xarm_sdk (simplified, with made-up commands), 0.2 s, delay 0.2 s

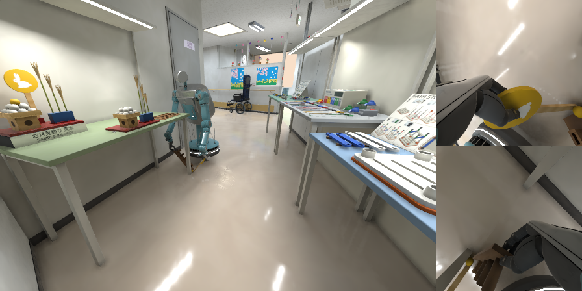R 404 -68 255, -27 76 -60, 17 -57 -80, 7, tips 14 32 124, 23 52 125, 4 56 125. L 274 306 206, -19 -76 -62, 54 -61 58, 3, tips 17 -34 124, 25 -51 126, 4 -53 125. Base. Camera 1408 1541 1036, -70 -62 -37, -66 75 -1
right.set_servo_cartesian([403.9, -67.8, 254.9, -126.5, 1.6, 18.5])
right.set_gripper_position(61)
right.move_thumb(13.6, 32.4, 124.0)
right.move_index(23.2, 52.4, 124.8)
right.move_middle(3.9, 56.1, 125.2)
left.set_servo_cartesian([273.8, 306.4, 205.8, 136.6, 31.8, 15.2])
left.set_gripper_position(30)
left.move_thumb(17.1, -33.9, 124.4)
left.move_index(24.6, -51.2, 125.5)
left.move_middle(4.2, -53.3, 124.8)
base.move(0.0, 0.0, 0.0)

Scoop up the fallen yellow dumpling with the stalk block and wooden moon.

right.set_servo_cartesian([401.9, -63.1, 256.5, -126.1, 1.6, 18.5])
right.set_gripper_position(0)
right.move_thumb(18.5, 65.8, 108.8)
right.move_index(19.6, 35.7, 116.9)
right.move_middle(4.6, 47.4, 121.7)
left.set_servo_cartesian([274.7, 306.7, 213.1, 136.4, 31.7, 15.1])
left.set_gripper_position(0)
left.move_thumb(20.3, -61.0, 113.3)
left.move_index(19.3, -35.6, 117.9)
left.move_middle(4.5, -45.0, 120.6)
